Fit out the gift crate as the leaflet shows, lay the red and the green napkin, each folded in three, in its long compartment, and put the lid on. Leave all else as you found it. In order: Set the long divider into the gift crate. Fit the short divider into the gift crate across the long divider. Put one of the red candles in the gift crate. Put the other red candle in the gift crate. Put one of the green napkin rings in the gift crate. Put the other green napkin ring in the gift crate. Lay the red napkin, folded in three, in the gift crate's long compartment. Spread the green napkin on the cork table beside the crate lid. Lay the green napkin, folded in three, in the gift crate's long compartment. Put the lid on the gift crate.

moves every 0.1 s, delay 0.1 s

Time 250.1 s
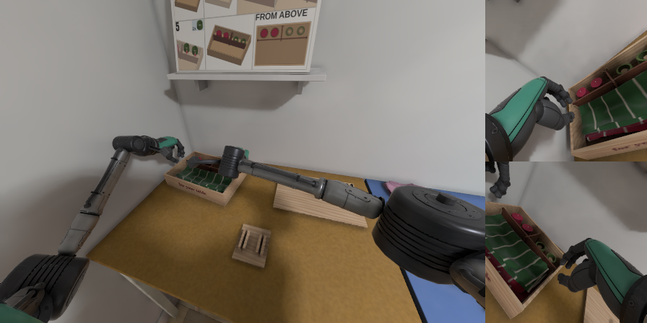C536 R490594365500595532502468595016t515531624i523562625m506562625r490540566l478539560e562554280 L428594388502595532468531411016t515468624i523438626m506437626r490460566l479461559e405586275 E514526

R516493488 L497493490
R507498495
hold
hold
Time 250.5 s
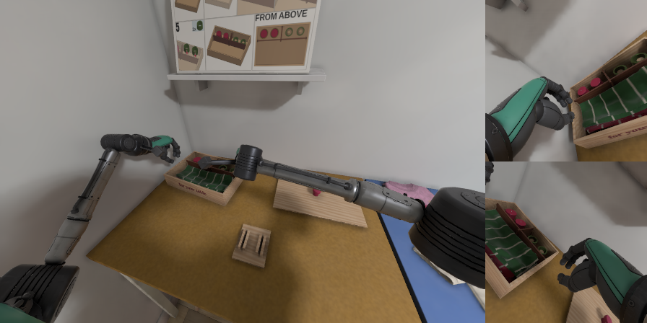C536 R497591359500595532502468595016t515531624i523562625m506562625r490540566l478539560e571553278 L427591384502595532467531411016t515468624i523438626m506437626r490460566l479461559e404587272 E514526

hold
R507499496 L507500498t500503500i500497500m500498500
R514498493500501500500 L515500497499501500500t500509500i500492500m500492500
R522498491 L527501495498501500500t500514500i500487500m500487500
